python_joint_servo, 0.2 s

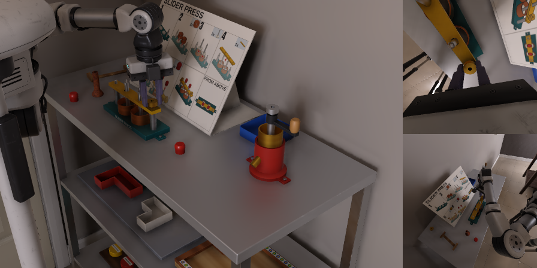R joints -55 101 73 127 71 96 -133, 594 -70 102, -1 -1 -100, 84 -54 0, 27. Torso joints 595. Base. Camera -301 -924 745, 68 52 -52, 61 -79 -1
arm.servo_j([-0.953, 1.755, 1.275, 2.218, 1.237, 1.683, -2.317])
arm.gripper.move(0.027)
torso.move(0.595)
base.move(0.000, 0.000, 0.000)

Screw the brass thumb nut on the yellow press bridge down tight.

arm.servo_j([-0.953, 1.755, 1.274, 2.222, 1.236, 1.682, -2.319])
arm.gripper.move(0.017)
